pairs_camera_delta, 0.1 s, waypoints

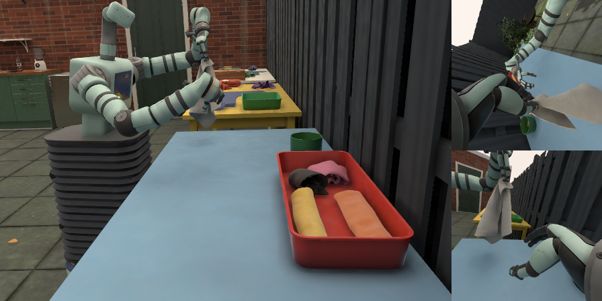R -56 -171 1361, -24 54 80, 61 -56 56, 55, tips 13 5 104, 18 73 106, 3 73 106. L -85 -390 1530, 29 93 24, 13 -28 95, 0, tips 16 -30 105, 18 -44 106, 4 -40 105. Base. Camera 425, -4 -96 -29

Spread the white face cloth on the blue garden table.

R: position x=-5 y=+2 z=-6 rotation rx=-0.3 ry=+0.4 rz=-3.1 grip=-1 thumb thumb_x=+0 thumb_y=+0 thumb_z=+0 index index_x=+0 index_y=+0 index_z=+0 middle middle_x=+0 middle_y=+0 middle_z=+0 | L: position x=+1 y=+1 z=-3 rotation rx=-1.3 ry=-8.5 rz=+0.8 thumb thumb_x=-1 thumb_y=-22 thumb_z=-10 index index_x=-2 index_y=+17 index_z=-8 middle middle_x=+0 middle_y=+5 middle_z=-3 | base forward=+0 left=+0 turn_left=+0.0
